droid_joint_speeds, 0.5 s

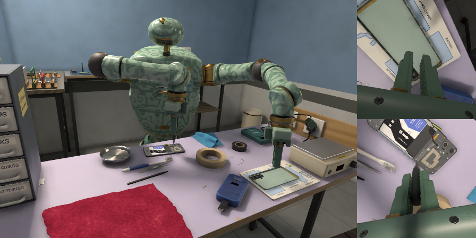R joints 122 7 -96 87 -110 104 -21, 528 28 97, 1 -1 -100, -93 37 -1, 11. L joints 127 34 -124 57 -92 85 59, 712 343 71, 13 2 -99, 91 -40 11, 12. Torso joints 139. Base. Camera 1282 -34 419, -94 9 -34, 8 100 5

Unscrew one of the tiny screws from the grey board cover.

[-0.14, 0.00, 0.18, 0.00, -0.26, 0.21, 2.03, 1.00, 0.00, 0.00, 0.00, 0.00, 0.00, 0.00, 0.00, 0.89, 0.000, 0.000, 0.000, 0.000]
